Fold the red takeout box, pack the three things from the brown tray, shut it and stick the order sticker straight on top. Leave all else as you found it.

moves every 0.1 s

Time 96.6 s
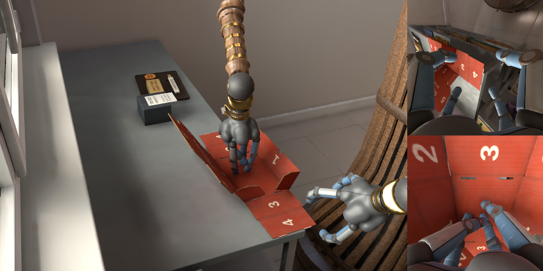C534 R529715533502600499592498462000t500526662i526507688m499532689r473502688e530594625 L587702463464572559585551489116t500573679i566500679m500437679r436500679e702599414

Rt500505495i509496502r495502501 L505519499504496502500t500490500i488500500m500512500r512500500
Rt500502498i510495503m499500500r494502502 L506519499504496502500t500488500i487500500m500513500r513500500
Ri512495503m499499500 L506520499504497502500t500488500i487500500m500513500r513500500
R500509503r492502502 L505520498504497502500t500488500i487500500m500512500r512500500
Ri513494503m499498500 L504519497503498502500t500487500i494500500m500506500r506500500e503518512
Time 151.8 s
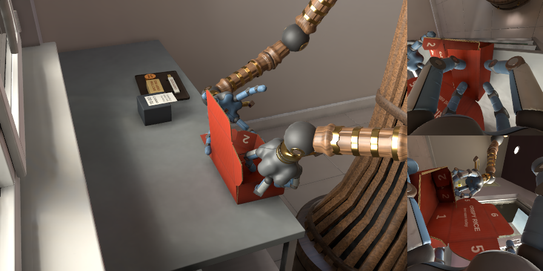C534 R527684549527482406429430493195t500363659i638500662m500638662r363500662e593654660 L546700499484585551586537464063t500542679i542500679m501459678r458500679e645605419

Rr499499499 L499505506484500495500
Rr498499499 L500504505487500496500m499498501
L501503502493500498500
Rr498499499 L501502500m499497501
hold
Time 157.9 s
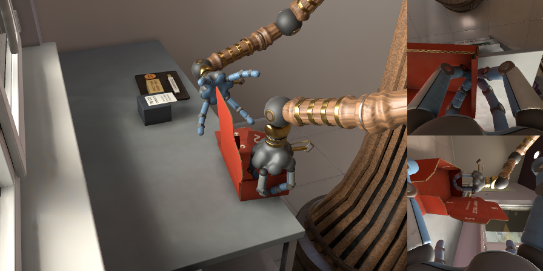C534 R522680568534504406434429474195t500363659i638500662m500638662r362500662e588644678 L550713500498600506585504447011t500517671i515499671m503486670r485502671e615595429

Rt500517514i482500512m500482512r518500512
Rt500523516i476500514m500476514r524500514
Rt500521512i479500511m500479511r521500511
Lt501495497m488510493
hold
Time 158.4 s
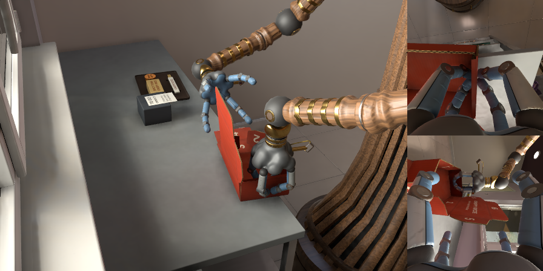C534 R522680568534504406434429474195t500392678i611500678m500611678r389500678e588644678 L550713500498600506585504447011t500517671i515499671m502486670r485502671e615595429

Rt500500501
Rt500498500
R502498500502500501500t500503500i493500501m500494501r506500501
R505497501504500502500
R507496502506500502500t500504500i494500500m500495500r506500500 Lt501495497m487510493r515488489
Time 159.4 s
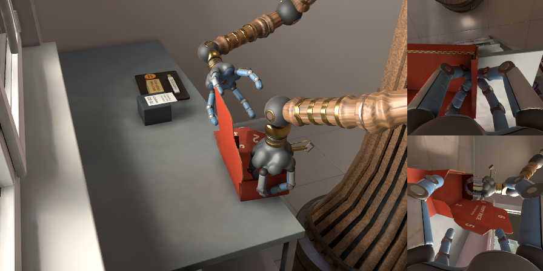C534 R528678569533528410441432457179t500400679i596500679m500599679r402500679e590637690 L550713500498600506585504447011t500517671i515499671m502486670r485502671e615595429

R510498488512500504500t500503500i496500500m500496500r504500500e487484510 Lt501495497m486510493r515487489
R508500483510500504500t500503500i495500500m500496500r504500500e484488504
R507502480509500504500t500504500m500496500r504500500e481489499
R506502480509500504500t500504500i495500500m500496500r504500500
R506502481509500504500t500504500i495500500m500496500r504500500
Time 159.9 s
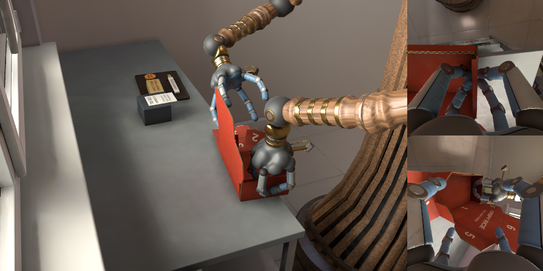C534 R532680559531550419446439442166t500407679i589500679m500592679r408500679e582630693 L549713500498600506585504447011t500517671i515499671m502486670r484502671e615595429

R506503481508500503500t500503500i495500500m500496500r499500500
R506503480508500503500t500503500i495500500m500496500 Lt501495497i490510493m485510493
R504503480509500504500t500503500i495500500m500496500e474485490 Lt501495497
R503503480507500504500t500504500i495500500m500496500r499501500e475487488 Lt501495497r516486488
R503505481505500502500t500504500i495500500m500496500 Lt501495497
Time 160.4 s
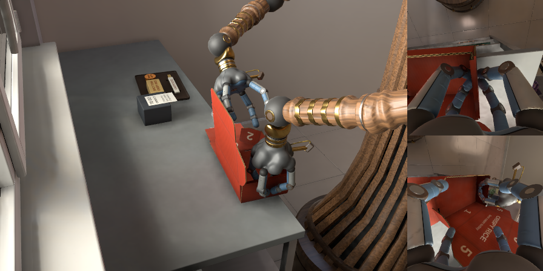C534 R534683548528563427450445433155t500412679i582500679m500586679r406499679e570623688 L550713500498600506585505447011t500517671i515499670m500486670r484503671e616595429

R503505481504500501500t500504500i495500500m500496500 Lt501495497i490511493
R501505482503500502500t500503500i495500500m500496500 Lt501495497r517485488
R500506482503500502500t500503500i495500500m500496500 Lt501496497i490512493
R501506481503500501500t500503500i495500500m500496500 Lt501496497
R501506481503500502500t500503500i495500500m500496500 Lt501496497
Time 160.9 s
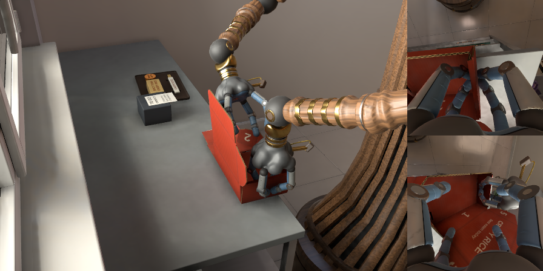C534 R534686539527567431451448430145t500417679i575500679m500581679r406500679e562622680 L550713500498600506585505447011t500517671i515498670m500486670r483503671e616595429

R500506482503500502500t500503500i495500500m500496500 Lt501496498i490513493
R500507483503500502500t500503500i495500500m500496500e487498481 Lt501496498r518484487
R501509483503500502500t500503500i495500500m500495500e487498481 Lt501496498r517484487
R503511484t500503500i495500500m500495500e491501482 Lt501496498r517483488
R503513486i495500500m500495500 Lt501496498i490514493
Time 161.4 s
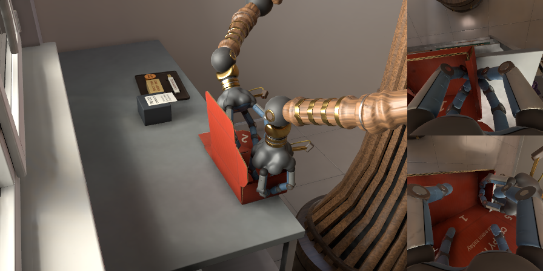C534 R534692528525572435452451427132t500422679i567500679m500574679r407500679e556622670 L549713499498600505585504448011t500517671i515498670m499486670r483504671e616595429

R503514488t500502500i495500500m500495500 Lt501496498r516482489
R503516490t500503500i495500500m500495500 Lt501496498
R504517491t500503500i495500500m500495500 Lt501496498
R504517492t500503500i495500500m500495500 Lt501496498i490515493m489510493r516481489
R504516492t500505500i495500500m500495500 Lt501497497r516481488
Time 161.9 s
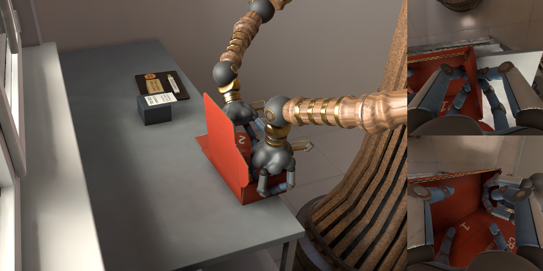C534 R535701523525572435452451428122t500425679i561500679m500567679r407499679e557627664 L550713499498600505585504448011t500516671i515498670m499486670r483504672e615595429

R504515492i495500500m500495500 Lt501497497i490516492r516480488
R503512494t500504500i495500500m500495500e499504489 Lt501497497
R503510495t500505500i495500500m500495500 Lt501497498
R503509496t500505500i495500500m500495500 Lt501497498i490517492
R504510496t500505500i495500500m500495500 Lt501497498m491510493
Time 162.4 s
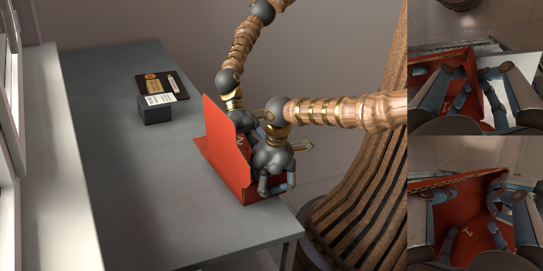C534 R536707520523572435452450428106t500434679i553500679m500559679r412504679e557629660 L550713499498600505585504448011t500517671i514498670m497486670r482505672e615595429

R506512493498499497500t500505500i495500500m500494500
R508515488494499495500t500505500i495500500m500494500
R510518485492499494500t500505500i495500500m500494500 Li490517492r517479488
R512521483491498492500t500505500i495500500m500494500 Lm493508494
R514521484492497491500t500505500i495500500m500494500 Lt500495498i491517493m495507495
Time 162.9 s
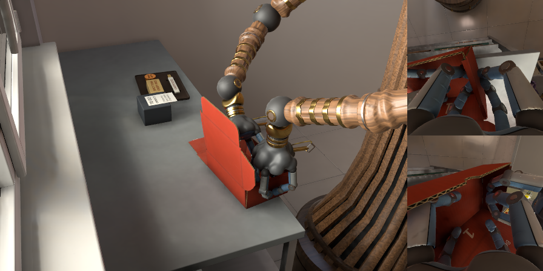C534 R536710516521566428451443434085t500446679i545500679m500550679r423511678e562634658 L551713498498600504585504448011t500519671i514500670m495488669r482508672e616595429

R513518488t500505500i495500500m500494500 Lt500491497i488516492m496509495r521477487
Rt500504501i495500500m500494500 Lm497509495
Rt500504501i495500500m500494500 Lt500490495i487516491m498509495r522476486
Rt500503501i495500500m500494500 Lt500489494i486517490m498511494r523476485
R508508498t500507501i491500500m500490500 Li485517490
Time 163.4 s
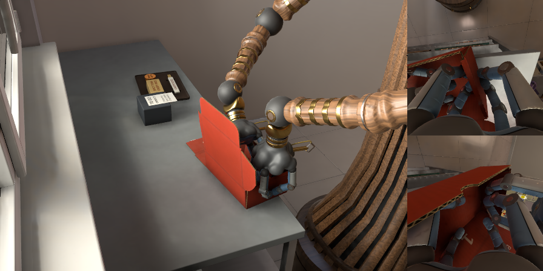C534 R538711513522564426452442435066t500457678i538500679m500542679r426518678e564637656 L550713498499600505585504448010t500518673i514499671m495488670r483508672e616595429

R506500503t500511501i488500500m500487500e500502495 Lt500489494m498511494
R505493506t500512500i488500500m500487500e498498500 Li484517489
R503488508t500513499i487500499m500487499e497496503 Lt500489494i483517488m498512493
R503485508500499495500t500513499i487500499m501486499e497495504 Lr522477485
R501484508t500512500i494500500m503487500e497495505 Lm497514492r522478484
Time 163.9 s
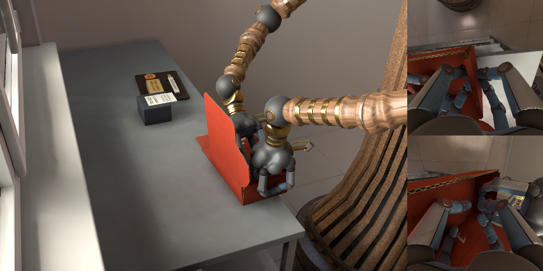C534 R539705517526562426450444434025t500477679i519500679m499521679r413501680e563635660 L549713500498600506585505448010t500517673i515499672m498487672r484505673e616595429

R500487506t500511500i495500500m502495500e497495503 Lr523479484
R501493503t500505500i496500500m500495500
Rt500503498i494500497m500493497r504501500 Lt499489494m496515491
Rt500511493i481500489m500479489r522501500
Rt500519488i472500481m500470480r537501499
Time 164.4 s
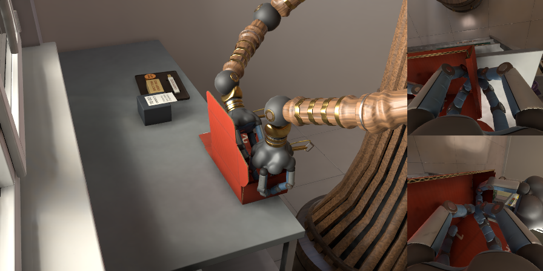C534 R539703518528562426449445434000t500489675i510500676m497508675r423499680e563634662 L549713500498600506585505448010t500516673i515499672m499487672r485505673e616595429

Rt500519488i472500480m501472479r536501497
Rt500514493i479499486m504484488r516501498
Rt500507497i489499493m505494495r494501500
Rt500501500i497499499m505503501r479500502
Rt500496501i503499501m505507503r475500501
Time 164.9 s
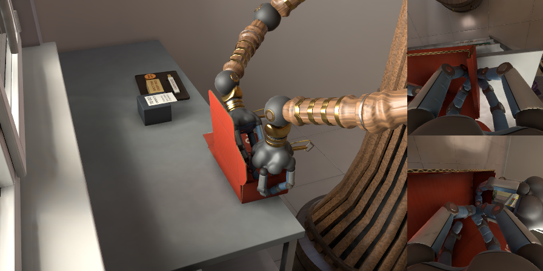C534 R539703518528562426449445434000t500490676i510503676m495507674r434499680e563634661 L550713500498600506585504447010t500516673i515499672m500486673r485504673e615595429

Rt500497501i502498501r483500500
Rt500498501 Lm495516489
Rt500508496i487500493m502490494r510501499
Rt500517490i476500484m501478485r526501497
Rt500519487i471500478m501473480r532501494 Lr521480484
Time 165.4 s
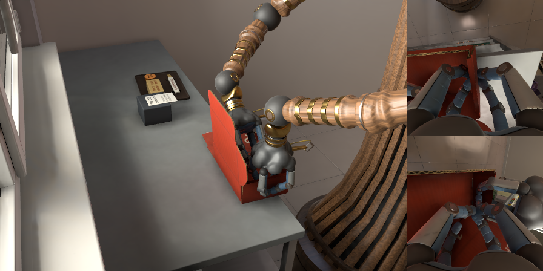C534 R539703518527562426449444434000t500491675i510502676m496506673r436499679e563634662 L550713500498600506585504448010t500516673i515499672m500487672r485504673e615595429

Rt500511492i480499486m503484489r513501498
Rt500505497i490499493m505494496r490500502 Lt499489493r522480483
Rt500498501i499499499m505503502r474500504
Rt500495502i504499502m505508504r472500502
hold
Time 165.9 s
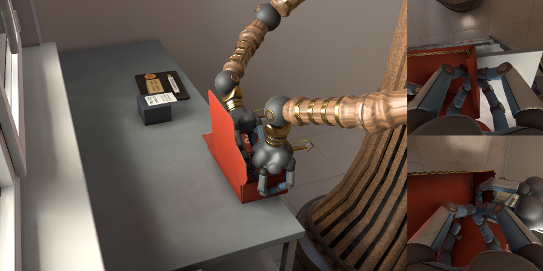C534 R539703518528562426449445434000t500489676i512503676m496507674r431499680e563634661 L550713500498600506585504447010t500516673i515499672m500486672r485504673e615595429

Rr490501500 Lr521480484
Rt500508496i488500492m501491494r510501499
Rt500517490i476500483m501478485r526501497
Rt500519488i472500480m501474481r532501495
Rt500510494i482500489m503486491r512500499
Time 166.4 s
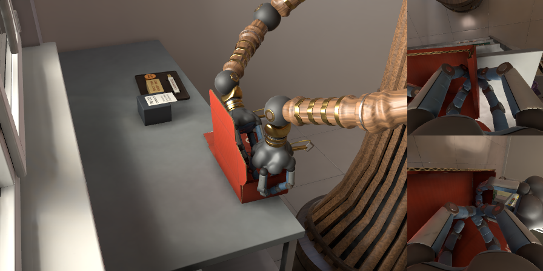C534 R539703518527562426449444434000t500493674i508504674m494505672r451500676e563634662 L550713500498600506585504448010t500516673i515499672m500486672r485504673e615595429

Rt500503498i492499495m505495497r490500502
Rt500497501i500499500m505504502r474500503
Rt500494503i505499503m505508505r473501502
Rm504507504r482501500
Rt500499500i499499499m503502501r494501499
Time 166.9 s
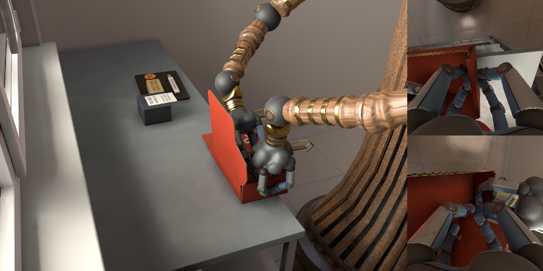C534 R539703518528562426449445434006t500487677i514504677m498512676r425499680e563634661 L549713500498600506585504448010t500516673i515499672m500486672r485504673e615595429

Rt500510494i484500490m501487491r514501498
Rt500519489i473500481m501475482r529501496
Rt500517489i474501480m502476482r529501495
Rt500510494i482499487m504486490r510500499
Rt500503498i491498495m505495497r488500503
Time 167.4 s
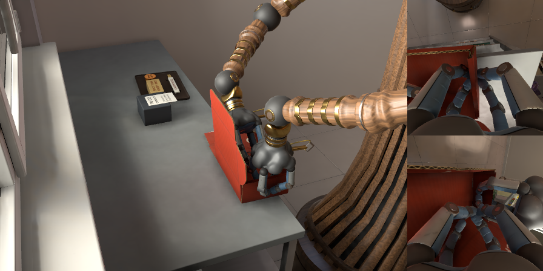C534 R539703518528562426449444434000t500493674i508506674m493506672r452500676e563634662 L550713500498600506585504447010t500516673i515499672m501486672r485504673e615595429

Rt500497501i500498500m505503502r475500504
Rt500493503i506498503m505509505r472501502
Ri505498502
Rt500502500i496499498m503500500r497501500
Rt500513493i481499488m501483489r518501498
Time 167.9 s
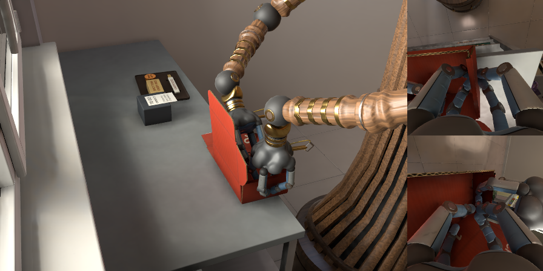C534 R539703518527562426449445434003t500489676i512503676m497511675r427500680e563634661 L549713500498600506585504448010t500516673i515499672m500486672r485504673e615595429

Rt500520487i472499479m501473480r532500495
Rt500513491i479500484m502481486r521500496
Rt500506496i488498492m504492495r499500500
Rt500499500i497498499m505501501r480501503
Rt500493503i506498504m505510506r470501503
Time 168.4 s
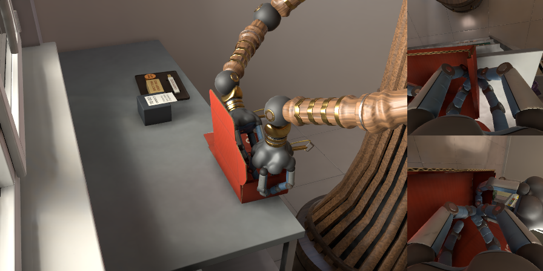C534 R539703518528562426449445434000t500491674i510505675m494507672r439499679e563634661 L550713500498600506585504447010t500516673i515499672m500486672r485504673e615595429

Rt500494503
Rt500498501i501499500m503505502r490501500
Rt500510495i485499491m501487492r513501499
Rt500519489i473499481m501474482r529501496
Rt500517489i475499481m502475482r528500495
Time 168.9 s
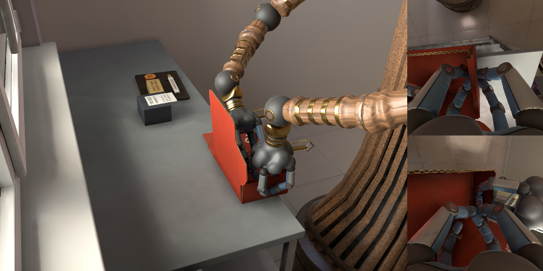C534 R539703518527562426449444434000t500492674i509504674m494506672r439500678e563634662 L550713500498600506585504448010t500516673i515499672m500486672r485504673e615595429

Rt500508494i484499489m504488492r507500499
Rt500502499i494498496m505498499r486500503
Rt500496502i502498502m505506504r473500504
Rt500494503i505498503m505509506r474501502 Lt500490494m494517489
Rm504508505
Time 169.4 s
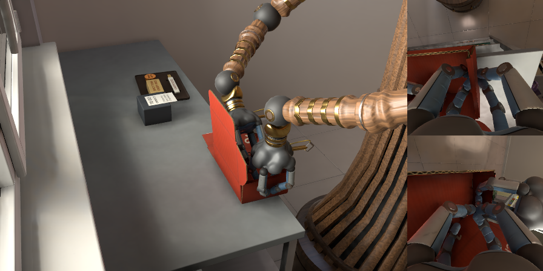C534 R539703518528562426449445434005t500487676i513503677m497511675r427499680e563634661 L549713500498600506585504448010t500516673i515499672m500486672r485504673e615595429

Rt500503498i494499496m502497498r501501499 Lm494517488r520480485
Rt500514492i480500487m501481487r520501497
Rt500520487i472500479m501473479r532501494
Rt500513492i480500485m503482487r519500497
Rt500505497i489498493m505493496r496500501 Lr521480484
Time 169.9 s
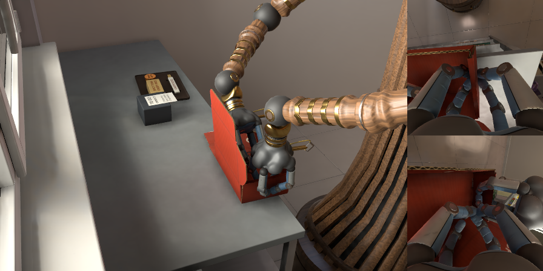C534 R539703518527562426449444434000t500492674i508505673m493505671r452500676e563634662 L550713500498600506585504447010t500516673i515499672m500487672r485504673e615595429

Rt500499501i498498499m505502502r478500504
Rt500494504i506498504m505510506r471500503
Rt500494503i505498503
Rt500497501i501498501m503505503r489501500 Lr520480485
Rt500509494i486499491m501488492r512501498
